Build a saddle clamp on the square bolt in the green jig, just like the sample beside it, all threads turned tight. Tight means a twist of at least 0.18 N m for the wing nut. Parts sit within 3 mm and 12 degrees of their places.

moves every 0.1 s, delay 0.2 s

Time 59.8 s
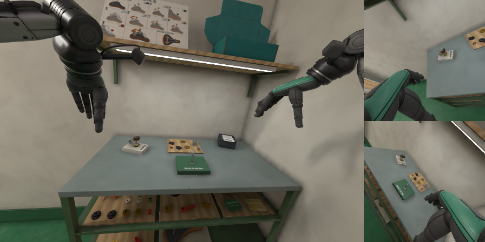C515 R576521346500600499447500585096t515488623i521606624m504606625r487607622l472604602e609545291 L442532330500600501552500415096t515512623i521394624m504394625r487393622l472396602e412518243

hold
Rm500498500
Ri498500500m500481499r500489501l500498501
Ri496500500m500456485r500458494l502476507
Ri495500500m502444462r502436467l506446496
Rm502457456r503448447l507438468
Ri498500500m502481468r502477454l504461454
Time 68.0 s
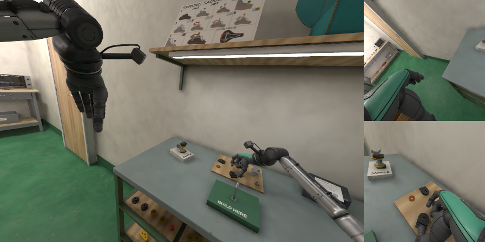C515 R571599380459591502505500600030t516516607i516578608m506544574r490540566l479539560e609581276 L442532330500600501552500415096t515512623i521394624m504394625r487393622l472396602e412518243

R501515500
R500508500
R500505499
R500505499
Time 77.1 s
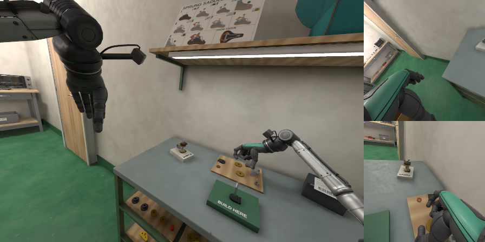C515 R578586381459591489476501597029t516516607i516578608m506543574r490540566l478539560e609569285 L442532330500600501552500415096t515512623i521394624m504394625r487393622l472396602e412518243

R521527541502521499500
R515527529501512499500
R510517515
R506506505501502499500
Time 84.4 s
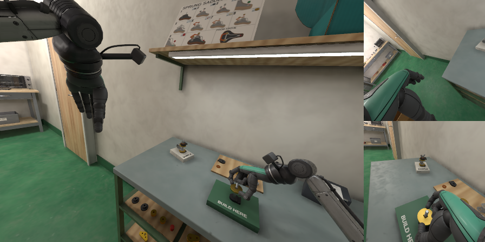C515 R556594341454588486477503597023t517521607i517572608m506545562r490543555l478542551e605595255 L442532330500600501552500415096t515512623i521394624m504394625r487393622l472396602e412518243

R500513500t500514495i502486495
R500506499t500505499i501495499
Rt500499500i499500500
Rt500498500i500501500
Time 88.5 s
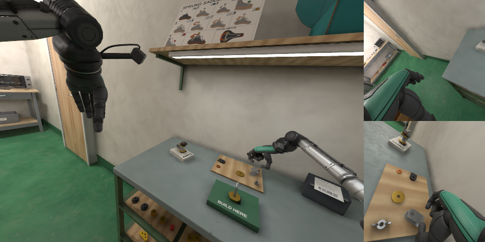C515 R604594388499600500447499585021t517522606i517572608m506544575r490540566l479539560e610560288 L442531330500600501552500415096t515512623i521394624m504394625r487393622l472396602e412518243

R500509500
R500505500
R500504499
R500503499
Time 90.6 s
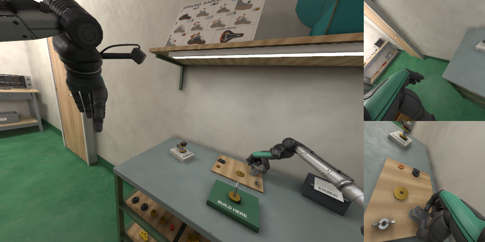C515 R604600388499600500448499585010t517529606i518564608m506544569r490540561l479540555e610562287 L442531330500600501552500415096t515512623i521394624m504394625r487393622l472396602e412518243

Rt500502499i501495499r500501500
R500500500i501495498m500500501l500500501
R500499500
R500496500m500500503r500500502l501499502
R499491499
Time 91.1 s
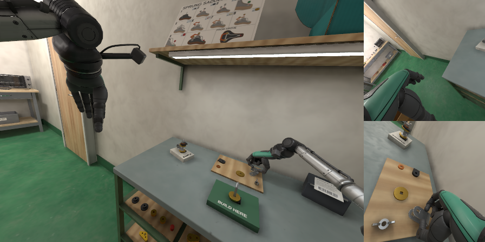C515 R604600388499600500448499585010t517529607i518564608m506544568r490541560l478540554e610562287 L442531330500600501552500415096t515512623i521394624m504394625r487393622l472396602e412518243

R496481497500497500500
R491472492500494500500l500500501
R479467483500491500500
R469467473500488500500
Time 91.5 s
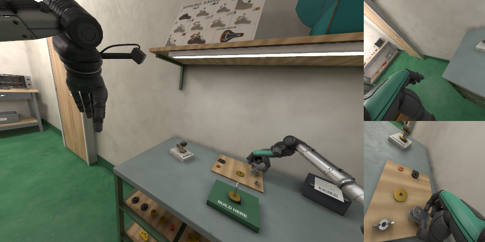C515 R603595387499600500445499584010t517529607i518564608m506544570r490541562l479540556e610561287 L442531330500600501552500415096t515512623i521394624m504394625r487393622l472396602e412518243

R462471467500485500500
R459477464499484500500e502511491
R457482463499484501500e502510490
R456486462499485501500e501510491
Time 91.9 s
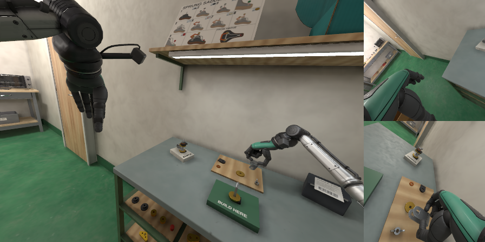C515 R592583377500600501433499574010t517529607i518564608m506544570r490541562l479540557e611566284 L442531330500600501552500415096t515512623i521394624m504394625r487393622l472396602e412518243

R456489461499485501500e500511492
R457492462499487501500e500510493
R462495467499491500500
R470497475499495500500
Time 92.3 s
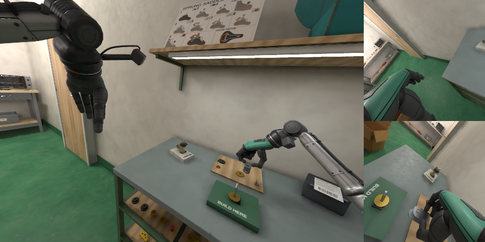C515 R572576359500600501417500555010t517529607i518564608m506544570r490541562l479540557e611572279 L442532330500600501552500415096t515512623i521394624m504394625r487393622l472396602e412518243

R483499485
R494500494499499501500
hold
hold
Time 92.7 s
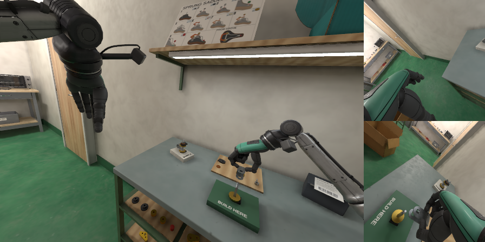C515 R562575350500600500413500550010t517529607i518564608m506544570r490541562l479540557e611574278 L442532330500600501552500415096t515512623i521394624m504394625r487393622l472396602e412518243

R496501494500501500500
R493502488500502500500
R495503490
R499504496
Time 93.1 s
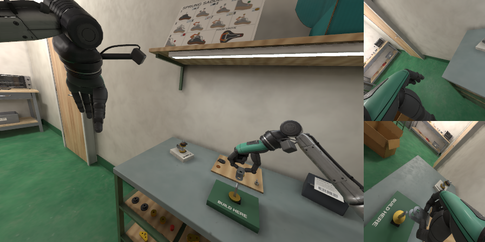C515 R561576348500600500414500551010t517529607i518564608m506544570r490541562l479540557e611575276 L442532330500600501552500415096t515512623i521394624m504394625r487393622l472396602e412518243

R500506500
R500507500
R500504500
hold
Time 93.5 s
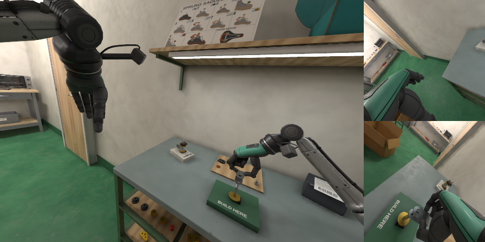C515 R560578346500600500414500551010t517529607i518564608m506544570r490541562l479540557e611577275 L442532330500600501552500415096t515512623i521394624m504394625r487393622l472396602e412518243

hold
hold
hold
R500505499500500499500
R499511499500499499500
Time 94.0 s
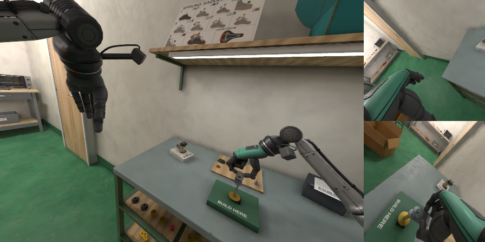C515 R560579346500600500414500551010t517529607i518564608m506544570r490541562l479540557e611577275 L442532330500600501552500415096t515512623i521394624m504394625r487393622l472396602e412518243

R499515499
R500516500
R500519500
R500522499
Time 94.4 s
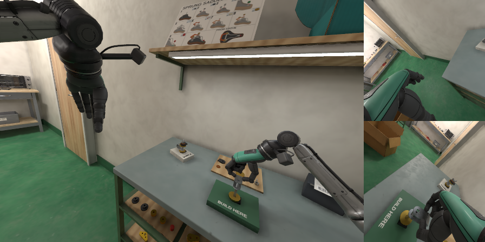C515 R560585346501600500414501551010t517529607i518564608m506544570r490541562l479540557e611580273 L442532330500600501552500415096t515512623i521394624m504394625r487393622l472396602e412518243

R500518499
R500511500i500497499
R500505500t500501500i500499500
Rt500499500i500501500
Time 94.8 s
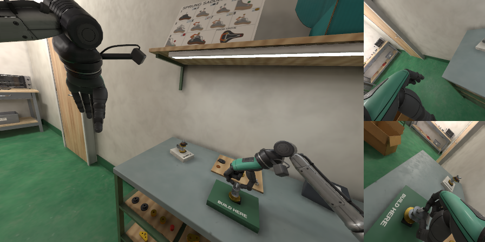C515 R560592346501600500414501551010t517529607i518564608m506544570r490541562l479540557e610583270 L442532330500600501552500415096t515512623i521394624m504394625r487393622l472396602e412518243

Rt500498500i500501500
Rt500497500i500502500
Rt500497500i500503500
R500500500t499495500i499506499m500500501r500500501
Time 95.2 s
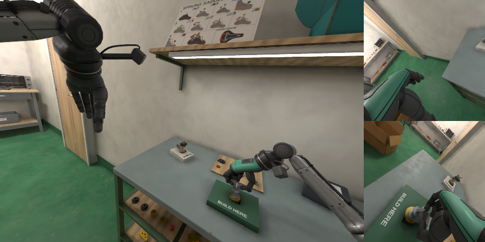C515 R560593346501600500414501551013t517527607i518565609m506544570r490541562l479540557e610583269 L442532330500600501552500415096t515512623i521394624m504394625r487393622l472396602e412518243

Rt499497499m500500502r500500502l500500502
Rm500500503
Rr500500502
Rm500500502l500500501
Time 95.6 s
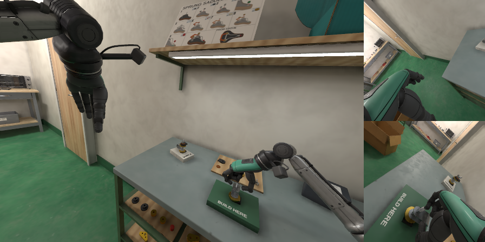C515 R560593346501600500414501551020t516523607i517571608m506544572r490541564l479540558e610583269 L442532330500600501552500415096t515512623i521394624m504394625r487393622l472396602e412518243

Rr500499502
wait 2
R500484500e503492505
R501470501500501500500t500497500i500503500e504486511
R507468510498505502500t499493501i499507500
R515476522495510504500
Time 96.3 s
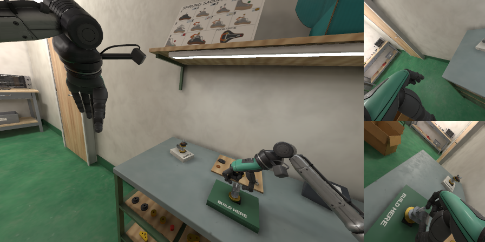C515 R560588346501600500414501551020t516523606i517571608m506544574r491540566l478540559e611580272 L442532330500600501552500415096t515512623i521394624m504394625r487393622l472396602e412518243

R523491535492517507500
R528506542490522509500t500499500i500501500
R530515545490524511500
R530519544490525512500
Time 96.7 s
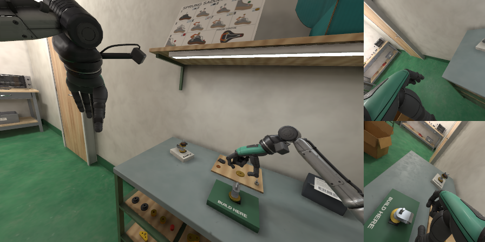C515 R567581357492599491425500566030t515516607i516578608m506544574r491540566l478540559e611573279 L442531330500600501552500415096t515512623i521394624m504394625r487393622l472396602e412518243

R529524543492525513500e499487510
R527528539494523512500
R521530529497516508500
R513528519499509504500
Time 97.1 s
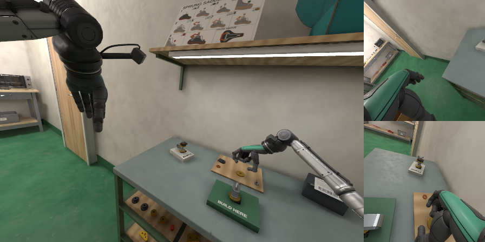C515 R576588374472594483449500586030t516516607i516578608m506544574r491540566l478540559e611568283 L442532330500600501552500415096t515512623i521394624m504394625r487393622l472396602e412518243

R506518510500504502500
hold
hold
R500500499
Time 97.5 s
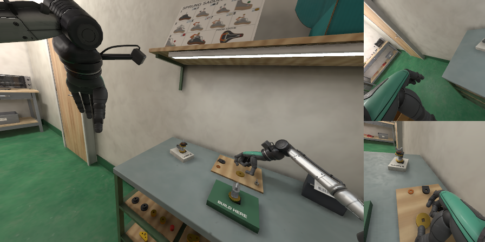C515 R582599383461591484464500593030t516516607i516578608m506544574r491540566l478540559e609566286 L442532330500600501552500415096t515512623i521394624m504394625r487393622l472396602e412518243

hold
hold
R499510500
R499519500501501500500
